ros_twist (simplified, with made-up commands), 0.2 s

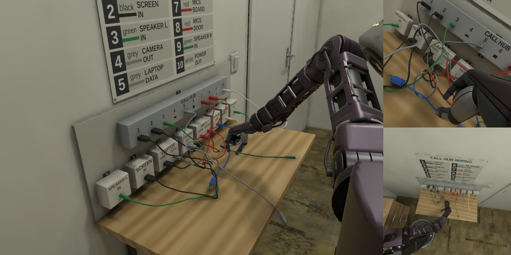R 359 -542 954, 22 12 -97, 97 -13 21, 8, tips 12 25 104, 13 54 105, 5 37 63, -8 34 56, -18 33 50. Base. Camera 218 325 1422, 29 -87 -40, -96 -29 -5

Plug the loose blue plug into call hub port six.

twist: {linear: {x: -0.016, y: 0.003, z: -0.015}, angular: {x: -0.03, y: -0.03, z: 0.11}}
gripper: {position: 0.007}
thumb: {thumb_x: 0.000, thumb_y: 0.000, thumb_z: 0.000}
index: {index_x: 0.000, index_y: 0.000, index_z: 0.000}
middle: {middle_x: 0.000, middle_y: 0.000, middle_z: 0.000}
ring: {ring_x: 0.000, ring_y: 0.000, ring_z: 0.000}
little: {little_x: 0.000, little_y: 0.000, little_z: 0.000}
cmd_vel: {linear: {x: 0.000, y: 0.000}, angular: {z: 0.00}}
